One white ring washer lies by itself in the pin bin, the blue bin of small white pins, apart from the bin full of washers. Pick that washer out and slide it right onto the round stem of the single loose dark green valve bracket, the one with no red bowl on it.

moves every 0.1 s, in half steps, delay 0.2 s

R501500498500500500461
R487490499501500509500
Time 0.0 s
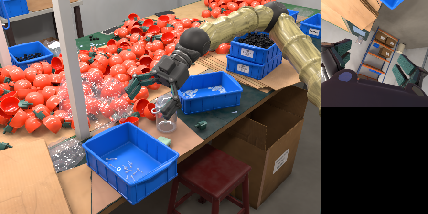C531 R489623446441550437578515439112e603604571

R467476501501502522460
R454464502503502534460
R447452502505500545460
R451444497505498550464
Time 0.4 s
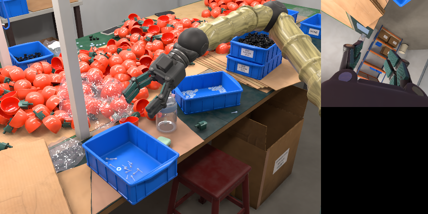C531 R484619447435543438575524439064e603603571

R460442492505494550500
R476458490504494536500
R492482494
R498494499
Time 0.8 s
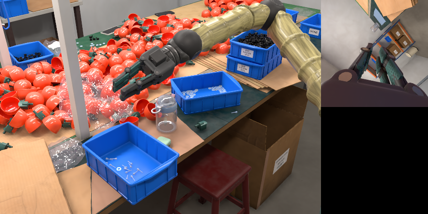C531 R474608446426522437564551443020e600601570

hold
hold
hold
R501498498499498502500
R499496497500498504500
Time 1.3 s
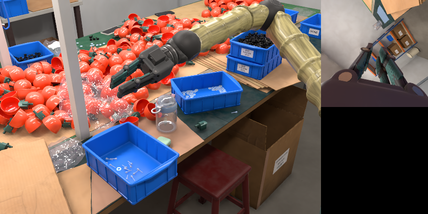C531 R473607446425520437562553443020e599601569

R497494497501498507500
R496492494501498507500
R496488494502496510500
R497484492503496512500
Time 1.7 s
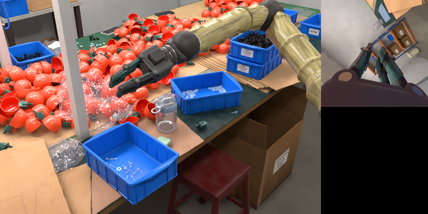C531 R473606446426517436561556444020e599602570

R498484490505496515500e494498498
R498484488504494517500e494498498
R498484488505492519500e494502500
R499484487507490520500e492504499
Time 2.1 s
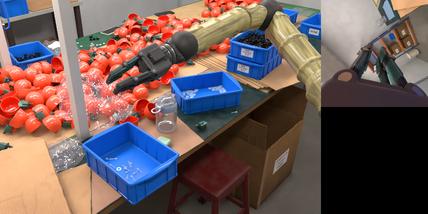C531 R472603444426512434557563448020e597601569

R503484484506488522500e490504498
R503486482508488523500e490502498
R506488481510486524500e490502498
R509492478510486524500
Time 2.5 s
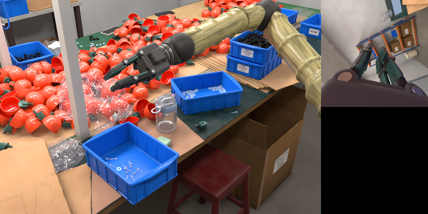C531 R472600441431504428550574456020e596601569

R513494475511484524500
R515500476514482523500e489498495
R518504473518480525500e486502496
R518514473520478524500e484504496
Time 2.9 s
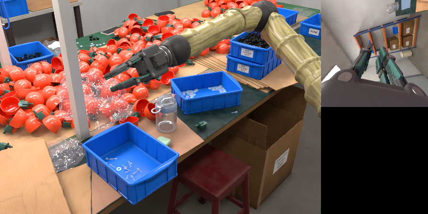C531 R474598436439499421540586468020e593602568

R517520475520478524500
R520526478521478522500e486504496
R522534479526478522500e484504496
R520542483528478521500e484504496
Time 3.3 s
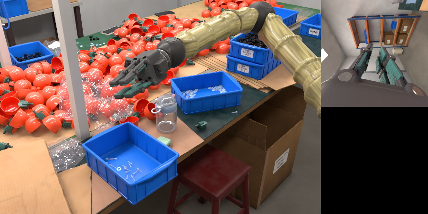C531 R478602431452502412527595487020e590602567

R517552485531478520500e482502492
R515558489532478518500e483500493
R513562495532480516500e483502493
R508566501537482516500e482502492
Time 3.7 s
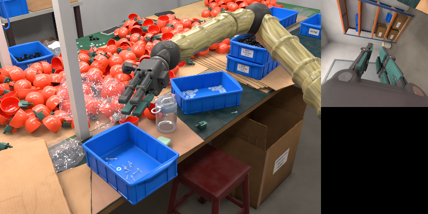C531 R482612427466515407512599512020e587603566

R503570508538484514500e482502492
R500572515538484512500e482502492
R495572522540486513500e483502493
R490572528540490513500e485502494
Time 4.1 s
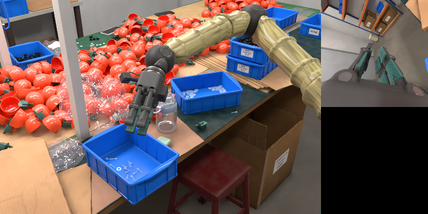C531 R484627428476537410498592539020e583604565

R486570533541492511500e483504493
R482568538541494511500e483504493
R478564543541496511500e485502494
R476558546540498508500e483502493
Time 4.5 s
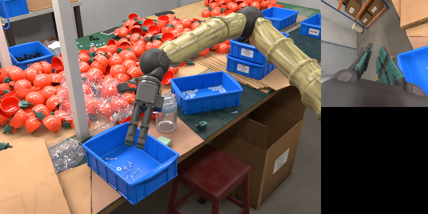C531 R482643435479561423486576564020e580606564

R473552547538500507500e485502494
R470548550537500509500e485504494
R470540550535502510500e487504495
R470534550533504510500e489502495
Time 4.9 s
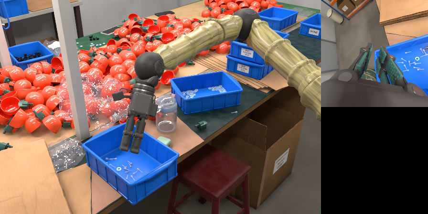C531 R476656446475579443481553582020e576607563

R471530548531504509500e489502495
R472524547531506509500e489504495
R475518544527506509500e490502493
R476514542525506508500e493502497
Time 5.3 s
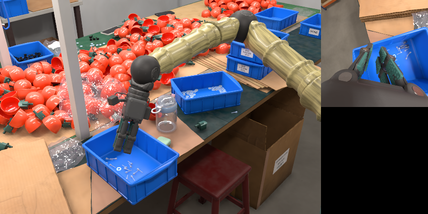C531 R469664458469588464480531593020e574608562

R477510538523506508500e491502496
R478508532519506506500e491502496
R482504527517504507500e494502498
R486502522515504506500e494502498
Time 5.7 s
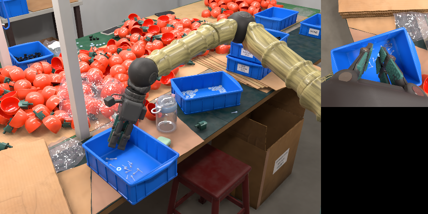C531 R464667467463591482482512598020e572609561

R490502519511504505500e496502498
R492502514509504504500e496502498
R493500510
R496498505504500502500
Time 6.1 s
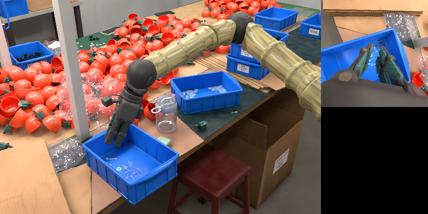C531 R461668473459591492485502599020e571610561

hold
hold
hold
hold
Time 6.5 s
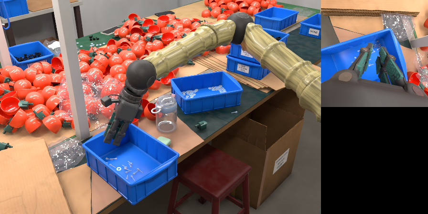C531 R460668474458591494485500599020e571610561

R501500498
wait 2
R500522496499508502500
R499548493498514504500
R497566492500518506500
R497568492500520506500e483520495
R499562491500518506500e481524494
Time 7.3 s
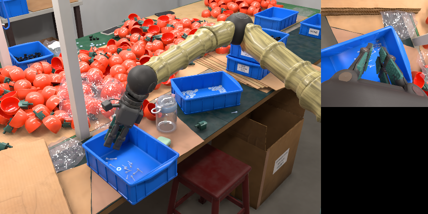C531 R460673473457590496491500600020e569611560

R499554491500514506500
R500540494500508504500
R500530494502504501500
R500514496
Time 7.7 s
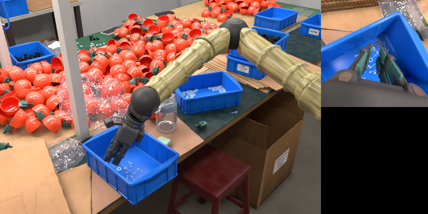C531 R460686471452588501504500600020e566615559

hold
hold
hold
hold
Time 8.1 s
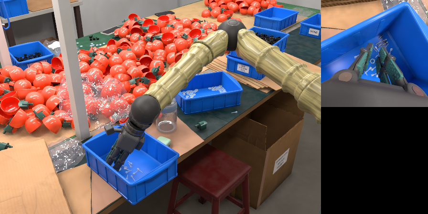C531 R460691471452588503506500600020e564615558

R500504500
R499510502499500502500
R499512502
R500508500
R500504500
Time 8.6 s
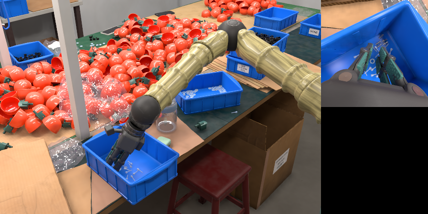C531 R459692471451587503506500600020e564616558

hold
hold
R501502498
R503500499500500500493
hold
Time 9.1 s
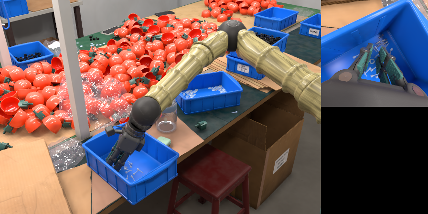C531 R459692471451587503506500600020e564616558

hold
hold
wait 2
R500498500
R500486500
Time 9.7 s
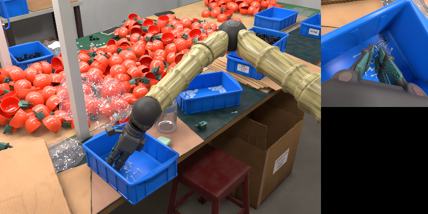C531 R460692471451587503506500600015e564616558

R500472500500498500500
R503466499501492498500
R506466502499484497500
R511462509499476497500e533504520
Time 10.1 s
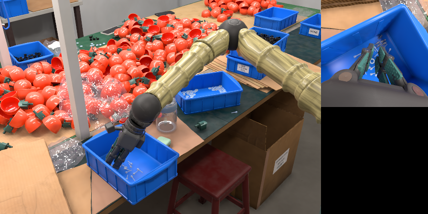C531 R460688471451587502504500600015e565615559

R520456515501468498500e543510527
R530456526501460498500
R543458536502452496500
R551462543502450496500
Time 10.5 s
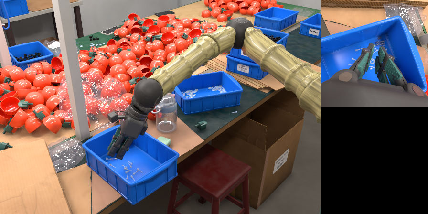C531 R463680474454588492483500599015e572615562

R550468545502450494500
R546474541502454494500
R540480534502462496500
R532486527503472499500
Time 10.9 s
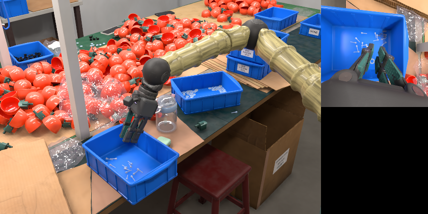C531 R474672483462590477449500586015e588620571

R525488519503478499500
R513494510
hold
R501500498501500498500
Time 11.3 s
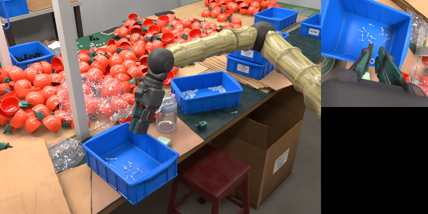C531 R480669488468590471433500574015e596623574

hold
hold
hold
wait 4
R502504501
